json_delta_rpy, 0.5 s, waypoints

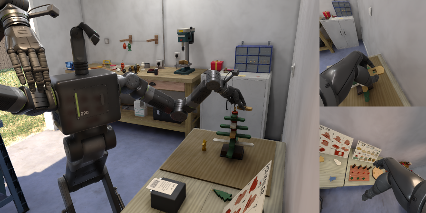R 440 -262 603, 0 0 -100, 100 0 0, 96, tips 15 -12 123, 21 106 124, 4 106 125, -13 107 122, -28 104 102. L 418 640 314, 54 26 -80, 43 -90 0, 14, tips 15 -26 124, 15 -65 125, 7 -45 63, -10 -43 56, -22 -41 51. Base. Camera 1117 -381 739, -77 55 -33, 60 80 -4

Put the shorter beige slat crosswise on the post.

{"right": {"position": {"x": -1.0, "y": 0.2, "z": 0.1}, "rotation": {"roll": -0.1, "pitch": -0.1, "yaw": 0.0}}, "left": {"position": {"x": -72.0, "y": 28.1, "z": -4.0}, "rotation": {"roll": 0.5, "pitch": -0.8, "yaw": 3.9}, "grip": 0.00, "thumb": {"thumb_x": 0.4, "thumb_y": -7.3, "thumb_z": -1.6}, "index": {"index_x": 1.1, "index_y": 7.0, "index_z": -1.6}, "middle": {"middle_x": 0.0, "middle_y": 0.0, "middle_z": -0.4}, "ring": {"ring_x": -0.1, "ring_y": 0.4, "ring_z": 0.0}, "little": {"little_x": 0.5, "little_y": 0.2, "little_z": 0.1}}}
